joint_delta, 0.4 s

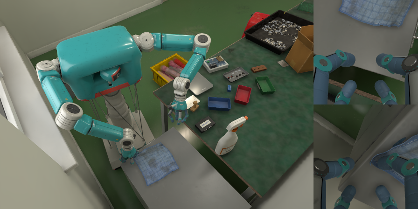R joints 93 13 -115 69 99 -56 68, 486 -55 659, 6 -13 -99, 99 9 5, 42, tips 0 -28 123, 29 0 123, 0 28 123, -28 0 123. L joints 56 79 -62 123 -111 52 -48, 466 269 814, 40 -30 -86, -38 -91 14, 39, tips 0 26 123, 27 0 123, 0 -27 123, -26 0 123. Torso joints 344. Camera 1002 -49 1756, -58 22 -79, 41 91 -5

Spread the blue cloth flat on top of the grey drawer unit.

R516515507523503491505501t500500500i500500501m500501500r500500500 L500500500500500500500501t500500500i500500500m500500500r500500500
